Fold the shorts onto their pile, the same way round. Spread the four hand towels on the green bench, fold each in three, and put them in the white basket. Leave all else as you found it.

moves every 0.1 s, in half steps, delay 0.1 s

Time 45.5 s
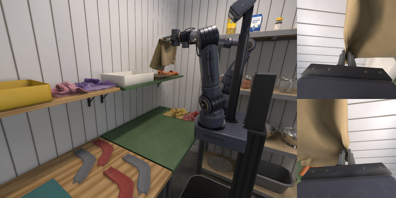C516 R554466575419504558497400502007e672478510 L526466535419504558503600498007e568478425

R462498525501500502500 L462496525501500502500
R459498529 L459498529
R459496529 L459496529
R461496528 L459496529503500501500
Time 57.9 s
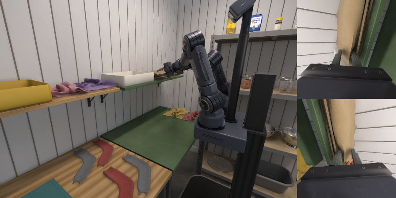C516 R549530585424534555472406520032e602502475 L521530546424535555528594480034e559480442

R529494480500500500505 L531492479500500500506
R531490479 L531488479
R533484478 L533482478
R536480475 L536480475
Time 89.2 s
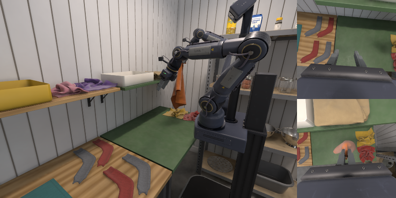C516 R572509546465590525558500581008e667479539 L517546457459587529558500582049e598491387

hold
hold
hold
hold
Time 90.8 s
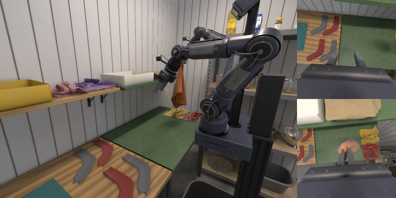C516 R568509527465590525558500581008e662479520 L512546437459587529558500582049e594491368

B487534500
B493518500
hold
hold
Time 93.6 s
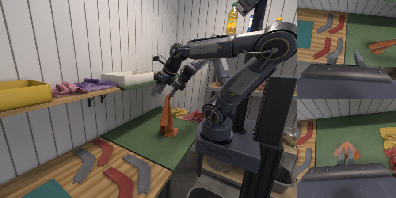C516 R539571503453582534558500582008e620488525 L509546423459587529558500581049e590491353

R452568539506500511500
R452568539508500510500e431546527
R451566537508500510500
R450568540508500510500
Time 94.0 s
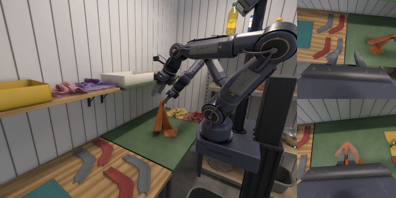C516 R530584509448577537558500582008e610494529 L509546423459587529558500581049e590491353

R450568540508500510500
R450568540505500509500
R450568540504500507500
R451566542504500507500
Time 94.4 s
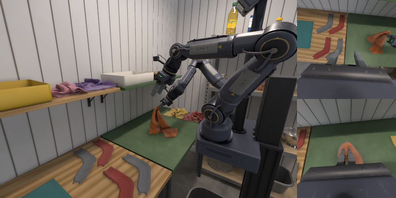C516 R519599517444573540558500582008e596505533 L508546423459587529558500581049e590491353

R449566543504500507500
R449564543504500507500
R447564543507500508500
R447562543507500508500
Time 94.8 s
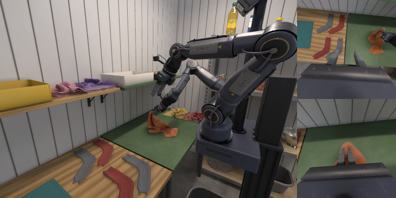C516 R508613524441569541558500582008e587519537 L508546423459587529558500581049e590491352

R445562544504500507500
R446560546504500507500
R446560546
R446560546
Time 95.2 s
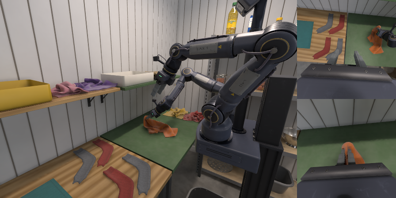C516 R496627533438565544557500582008e579534538 L508546423459587529558500581049e590491352

R444558546
R444554546
R454542539
R464528531
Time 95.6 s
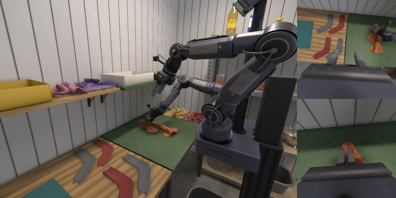C516 R485640541438565544557500582008e574547536 L508546423459587529558500581049e590491352

R483510518
R495502510
hold
hold
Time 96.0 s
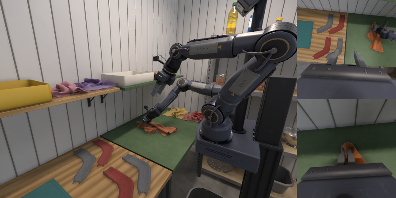C516 R480644545437564544557500582008e572553535 L509546423459587529558500581049e590491352

R503498501
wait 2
R501498502500502500510
R501498502500502500526
R500496500
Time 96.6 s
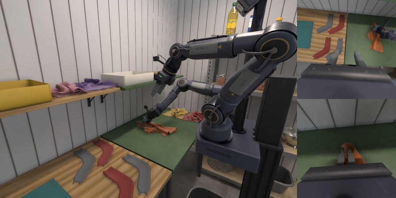C516 R480644545438564545558500581008e572553535 L508546423459587529558500581049e590491352

R500494500500500500532
hold
R501496502
hold
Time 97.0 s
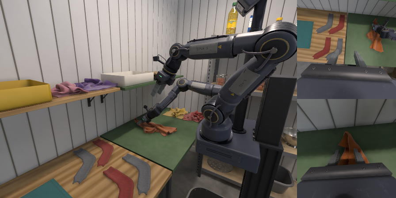C516 R479643545438564545558500581045e572552534 L508546423459587529558500581049e590491352

hold
hold
hold
R504482499 L506514513499504498500
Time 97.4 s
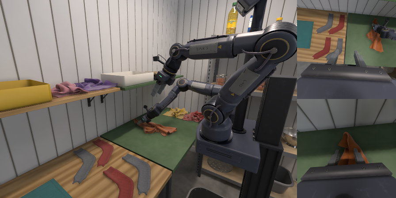C516 R479643546438564545558500581045e572552535 L508546423459587529558500581049e590491352

R508466497 L509530527497508497495
R513454496 L511550545494510496500
R520452495 L514562554494512496492
R523454494 L518568559496512495500
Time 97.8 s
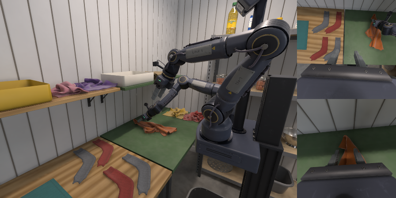C516 R481636545438564545558500581045e573547535 L510554429463588529562500578049e586489356

R527458493 L520568561496512495496
R529464492497500499500 L520568561496512495500
R532470495497500497497 L520568559496510495500
R537474498496500495500 L520570559496510495500
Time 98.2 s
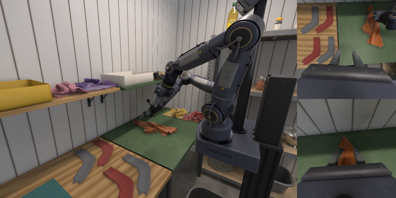C516 R487627543439566544558500581045e578537538 L514571444470591529569500572039e571481370

R541478503496500493500 L519570557497508497500
R548480505493500492500 L522572558497508497500
R551482508493500492500 L522570558497508497496
R554482509495500491500 L522568558497508497500
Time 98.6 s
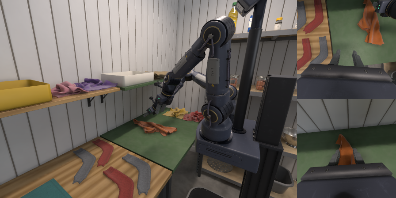C516 R495624544442570541558500581042e583531540 L517584454474593528573500568039e561479382

R556484509495500491500 L520570559497508497495
R558486510496500493500 L522570558497508497500
R560488509496500493497 L522570558497508497500
R565488510493500492500 L522568558497508497500
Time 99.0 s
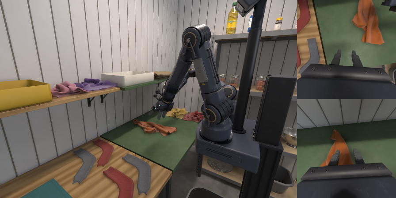C516 R507621546445574539558500581042e590524543 L521599467478594526577500564034e549481403

R566490509492500490500 L522566558497508497500
R573492511492500490500 L522566560497508497500
R577496510491500486496 L520566561497508497500
R582498510490500484500 L520564561497508499500
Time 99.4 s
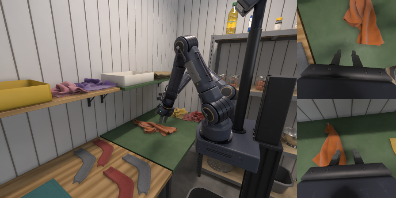C516 R521619548451580535558501581036e600516545 L525613479482595525580500559034e545487427

R585498509488500483500 L522564560497508499500
R594500509488500483500 L522564560497506499500
R598500509488500483496 L522562560497506499500
R598500509488500483500 L522556558497508499500
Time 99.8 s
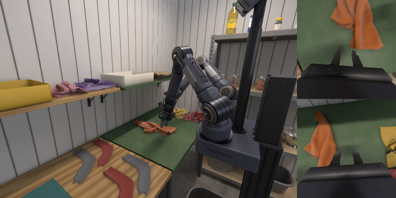C516 R539619551460588528558500582032e610509545 L529627492484596523583500555034e546497448

R594498510488500483500 L520548552499508498500
R578500507490500484500 L515536539499506498500
R559500505492500488500 L511524526
R530500501 L506510511
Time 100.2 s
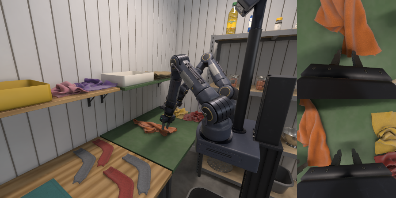C516 R557619553470593521558500582032e621502544 L533636502486597522586500551034e545507459

hold
hold
L499498498
hold
hold
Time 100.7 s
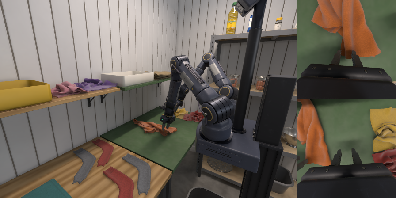C516 R559619553472594519558501582032e623502544 L533637504486597522586500551034e545509460

R501498496
L499498496
hold
hold
hold
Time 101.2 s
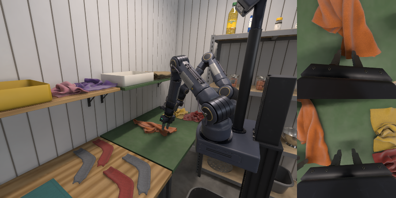C516 R559619553472594519558501582032e623502544 L533637503486597522586500551034e545509460

L501500497498508501500
L499500496498516501500
L497498497496524501500
L499498496496530501500
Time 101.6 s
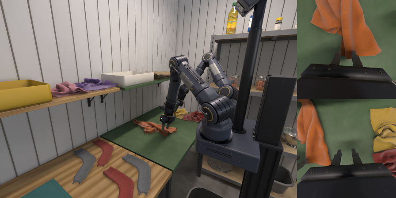C516 R559619553472594519558501582032e623502544 L533638503488597522589501545034e541509458

L499500496494534502500
L498500494494534500500
L497500497494534500500
L497500497494534502500
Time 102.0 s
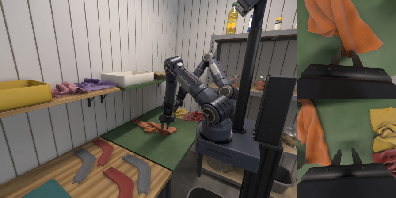C516 R559619553472594519558501582032e623502544 L532638503491597520597503525034e534511454

L499500496494534502500
L501500496494534502500
L498500494494534502500
L499500496494534502500
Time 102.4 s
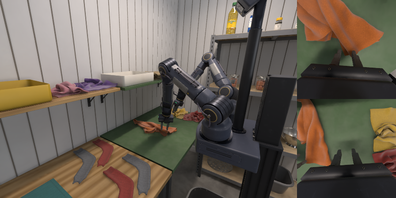C516 R559619553472594519558501582032e623502544 L532638503495598518600505500034e527514450

L497500497494534502500
L499502496494534502500
L499500496494534502500
L499500496494534502500
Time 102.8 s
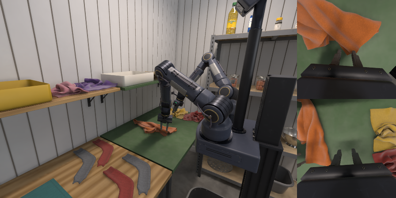C516 R559619553472594519558501582032e623502544 L531638502498599514597506475034e522518447

L499500496494534502500
L498502494494534502500
L499502496494534502500
L499500496494534502500
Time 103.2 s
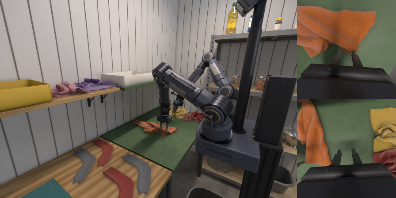C516 R559619553472594519558501582032e623502544 L531638502499599510588505452034e519521446

L499500496494534502500
L499500496494534502500
L499502496494534502500
L499502496494534502500
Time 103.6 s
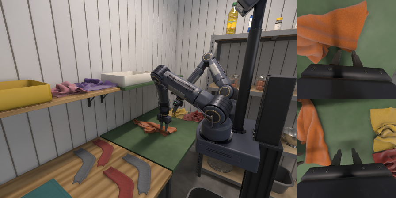C516 R559619553472594519558501582032e623502544 L530639501500600505571504429034e516524445

L499500496494534502500
L501502496494534502500
L501508497496530501500
L501518496496526501500
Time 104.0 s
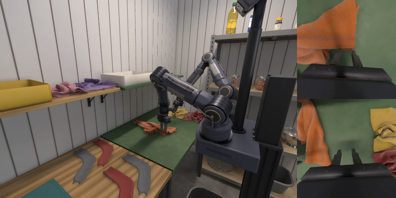C516 R559619553472594519558501582032e623502544 L530639501500600502554501416034e516526445

L499530498498516501500e491534510
L501538497
L501526497500500500500
hold
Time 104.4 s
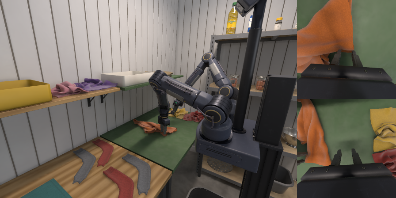C516 R559619553472594519558501581032e623502544 L530645501500600500543500410034e514532447

hold
hold
L499500498
L499504498
hold
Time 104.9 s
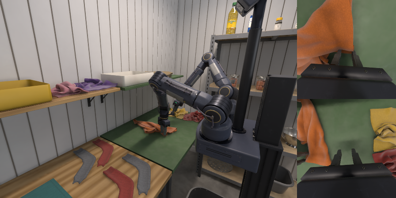C516 R559619553472594519558501582032e623502544 L530647501500600500543500410034e514532448

L501504497
L501504497
hold
hold
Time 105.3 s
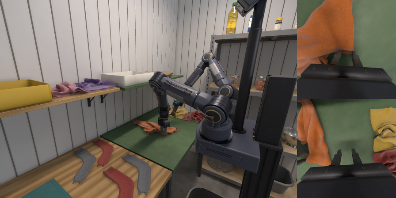C516 R559619553472594519558501582032e623502544 L530647501500600500543500410034e514533448

L501502497
L501504497
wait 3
L501502497500500500495
hold
L500504500498500501491
hold
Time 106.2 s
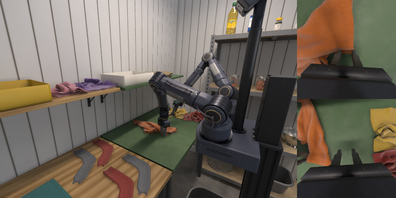C516 R559619553472594519558501582032e623502544 L530648501499600500543501410034e514533448

L501502502499500498490
L501502502499500498493
L499502503500500500490
hold
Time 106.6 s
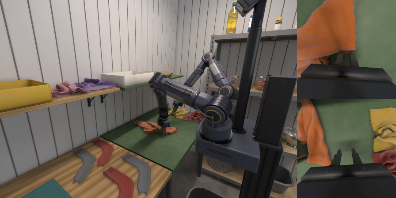C516 R559619553472594519558501582032e623502544 L529648502500600500543500410014e514534448

L498502501500500500495
L499502503
L499502503500500500497
L499504503
